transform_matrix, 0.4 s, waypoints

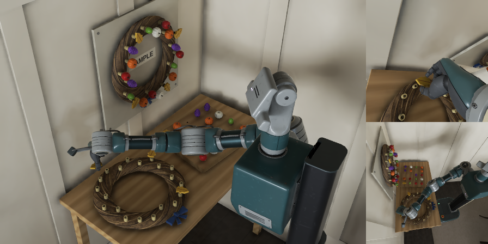R 705 61 131, 3 -1 -100, 81 -58 3, 18, tips 15 24 125, 15 69 126, 7 44 66, -10 41 59, -22 40 53. Base. Camera -247 903 1317, 43 -65 -62, -83 -56 0
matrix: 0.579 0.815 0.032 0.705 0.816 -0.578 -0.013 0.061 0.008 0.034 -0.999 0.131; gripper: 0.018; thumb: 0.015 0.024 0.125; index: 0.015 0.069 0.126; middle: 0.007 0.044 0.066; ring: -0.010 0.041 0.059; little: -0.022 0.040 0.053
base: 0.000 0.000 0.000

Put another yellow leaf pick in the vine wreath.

matrix: 0.578 0.816 0.032 0.705 0.816 -0.578 -0.013 0.061 0.008 0.034 -0.999 0.122; gripper: 0.004; thumb: 0.015 0.031 0.123; index: 0.016 0.063 0.124; middle: 0.007 0.044 0.067; little: -0.021 0.040 0.054
